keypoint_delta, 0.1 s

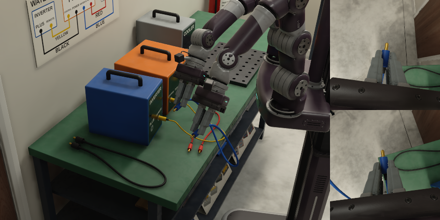R 64 807 1259, -32 80 -51, -84 1 55, 14. L 111 788 1081, -37 80 -48, -79 -1 61, 14. Base. Camera 2019, 1 55 83, 100 -2 0

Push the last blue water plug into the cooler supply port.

R501500496488501508512501492 L501501495511501493489501510 B500500500
